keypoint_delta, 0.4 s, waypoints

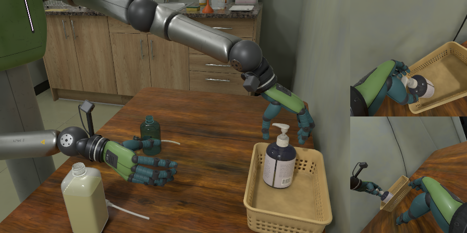R -44 415 602, 91 21 35, 36 1 -93, 96, tips 15 -9 124, 21 101 126, 4 102 126, -13 102 122, -28 101 104. L 253 402 643, 1 100 1, -97 1 26, 67, tips 15 -5 124, 21 -87 125, 4 -87 125, -13 -87 122, -29 -88 109. Camera 1293, -2 46 89, 100 4 0

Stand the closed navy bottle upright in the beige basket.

Rt500500500i500501500m500500500r500500500l500500500 L489447507491500504507500496t500505500i500495500m500495500r500495500l501494498
